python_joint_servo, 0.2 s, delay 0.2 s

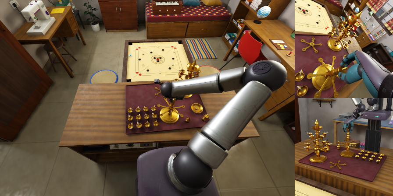R joints 49 60 61 121 70 -71 -52, 487 -76 1007, 0 1 -100, 61 -80 -1, 20, tips 15 29 124, 24 63 125, 6 64 126, -10 43 56, -22 41 51. Torso joints 837. Base. Head -6 54. Camera 15 145 1713, 58 -6 -81, -10 -100 0
arm.servo_j([0.861, 1.041, 1.072, 2.103, 1.226, -1.236, -0.901])
arm.gripper.move(0.020)
arm.move_thumb(0.015, 0.029, 0.124)
arm.move_index(0.024, 0.063, 0.125)
arm.move_middle(0.006, 0.064, 0.126)
arm.move_ring(-0.010, 0.043, 0.056)
arm.move_little(-0.022, 0.041, 0.051)
torso.move(0.837)
base.move(0.000, 0.000, 0.000)
head.move(-0.099, 0.951)

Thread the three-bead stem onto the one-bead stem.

arm.servo_j([0.862, 1.041, 1.071, 2.100, 1.226, -1.234, -0.905])
arm.gripper.move(0.005)
arm.move_thumb(0.017, 0.049, 0.118)
arm.move_index(0.022, 0.053, 0.121)
arm.move_middle(0.006, 0.053, 0.121)
arm.move_little(-0.021, 0.041, 0.051)
head.move(-0.099, 0.950)
